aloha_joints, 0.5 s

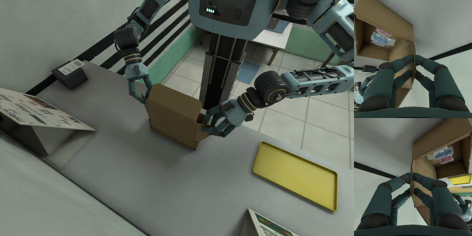R joints 10 40 -18 123 54 -71 -105, 482 -139 161, 46 51 -73, -77 64 -4, 0, tips 19 -8 130, 19 5 130, -19 8 130, -19 -5 130. L joints 49 64 -66 122 63 -45 -85, 484 124 161, 45 -52 -73, 78 62 4, 0, tips 18 8 130, 19 -5 130, -19 -7 130, -19 5 130. Torso joints 792. Base. Camera 793 178 653, -50 -28 -82, -48 88 -1
[0.853, 1.114, -1.147, 2.128, 1.093, -0.778, -1.484, 0.00, 0.018, 0.008, 0.130, 0.019, -0.005, 0.130, -0.019, -0.007, 0.130, -0.019, 0.005, 0.130, 0.183, 0.696, -0.315, 2.141, 0.940, -1.232, -1.825, 0.00, 0.019, -0.008, 0.130, 0.019, 0.005, 0.130, -0.019, 0.008, 0.130, -0.019, -0.005, 0.130, 0.792, 0.000, 0.000, 0.000]

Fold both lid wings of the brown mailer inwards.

[0.766, 0.979, -1.150, 2.292, 0.506, -1.095, -0.719, 0.00, 0.018, -0.014, 0.118, 0.019, 0.025, 0.109, -0.019, 0.024, 0.109, -0.019, -0.023, 0.110, 0.094, 0.546, -0.426, 2.316, 0.374, -1.341, -1.293, 0.00, 0.019, 0.013, 0.118, 0.019, -0.025, 0.109, -0.019, -0.023, 0.109, -0.019, 0.025, 0.110, 0.791, 0.000, 0.000, 0.000]
